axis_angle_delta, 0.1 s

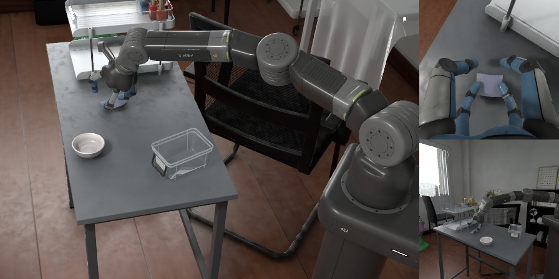R -25 -794 29, -12 -49 -86, -54 76 -35, 58, tips 0 -37 147, 37 0 147, 0 37 147, -37 -1 147. Camera 1128 57 1061, -70 -31 -64, -46 88 7

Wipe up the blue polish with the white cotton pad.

position: 0.8 -0.1 -0.3; rotation: -0.36 -0.88 -0.31 0.2; gripper: 5.9; thumb: 0.0 0.0 0.0; index: 0.0 0.0 0.0; middle: -0.2 0.1 0.0; ring: -0.5 0.0 0.1
